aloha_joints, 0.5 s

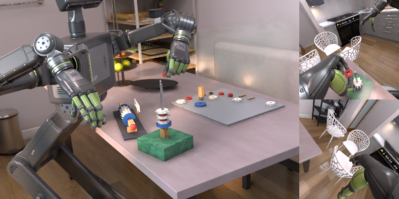R joints 95 111 -66 130 -96 84 -141, 299 -463 267, 0 0 -100, 94 -35 -1, 96, tips 15 -12 123, 21 106 124, 4 106 125, -13 107 122, -28 104 102. L joints 106 25 -92 94 125 -54 8, 401 -72 278, -39 -18 -90, -43 90 0, 13, tips 18 -27 106, 18 -64 107, 6 -44 68, -10 -41 60, -21 -40 54. Torso joints 337. Base. Camera 816 -1284 604, -35 89 -30, 93 35 -8
[1.848, 0.430, -1.605, 1.648, 2.189, -0.947, 0.137, 0.13, 0.018, -0.027, 0.106, 0.018, -0.064, 0.107, 0.006, -0.044, 0.068, -0.010, -0.041, 0.060, -0.021, -0.040, 0.054, 1.650, 1.946, -1.145, 2.270, -1.672, 1.469, -2.469, 1.00, 0.015, -0.012, 0.123, 0.021, 0.106, 0.124, 0.004, 0.106, 0.125, -0.013, 0.107, 0.122, -0.028, 0.104, 0.102, 0.337, 0.000, 0.000, 0.000]

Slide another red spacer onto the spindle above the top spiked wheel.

[1.853, 0.417, -1.621, 1.712, 2.151, -0.892, 0.206, 0.11, 0.017, -0.028, 0.106, 0.018, -0.061, 0.106, 0.006, -0.044, 0.067, -0.010, -0.041, 0.059, -0.022, -0.040, 0.054, 1.649, 1.946, -1.145, 2.270, -1.672, 1.469, -2.469, 1.00, 0.015, -0.012, 0.123, 0.021, 0.106, 0.124, 0.004, 0.106, 0.125, -0.013, 0.107, 0.122, -0.028, 0.104, 0.102, 0.337, 0.000, 0.000, 0.000]
